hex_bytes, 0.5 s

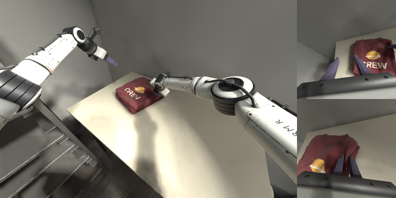R 69 479 601, 0 79 62, 73 42 -53, 20. L -246 263 657, 24 70 67, 84 19 -50, 61. Base. Head 0 42. Camera 561, 0 67 74, 100 0 0

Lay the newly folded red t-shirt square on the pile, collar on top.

9298ED56A800800800D7180080080080080080086D800800800800800
